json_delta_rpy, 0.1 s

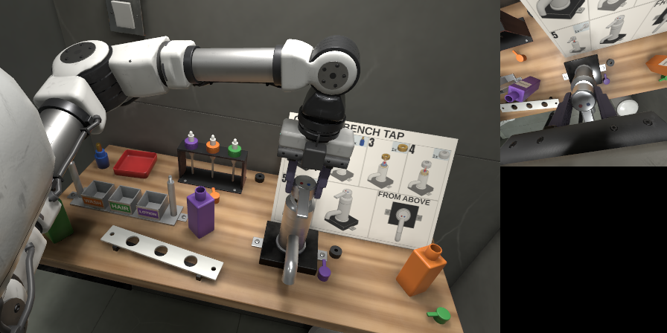R 613 -295 177, 1 0 -100, 2 -100 0, 40. Base. Camera 169 -269 557, 77 13 -62, 22 -97 8

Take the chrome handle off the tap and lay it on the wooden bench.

{"arm": {"position": {"x": 0.8, "y": 1.0, "z": 9.6}, "grip": 0.28}}
